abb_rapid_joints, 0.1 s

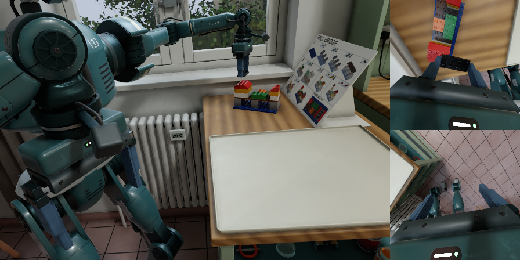R joints 79 44 -58 119 -85 114 -106, 376 -178 1075, 0 0 -100, 0 -100 0, 110. L joints 91 109 -84 89 -90 97 -15, 241 648 1022, 0 -1 -100, 9 -100 1, 63. Torso joints 418. Base. Camera 636 -314 1315, -50 73 -47, 84 53 -9
T_ROB_R: MoveAbsJ [78.7,44.5,-58.4,119.4,-85.4,114.5,-106.3], vmax, fine, tool0;
T_ROB_R: g_MoveTo 110.0;
T_ROB_L: MoveAbsJ [91.0,109.1,-84.0,88.9,-89.7,97.0,-15.3], vmax, fine, tool0;
T_ROB_L: g_MoveTo 62.6;
Set_torso [417.9];
Set_base [0.0,0.0,0.0];

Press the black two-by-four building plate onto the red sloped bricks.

T_ROB_R: MoveAbsJ [78.7,44.5,-58.4,119.3,-85.4,114.5,-106.4], vmax, fine, tool0;
T_ROB_L: MoveAbsJ [89.4,108.6,-84.0,81.0,-90.4,95.6,-23.7], vmax, fine, tool0;
T_ROB_L: g_MoveTo 52.7;
Set_base [-0.1,0.1,0.0];
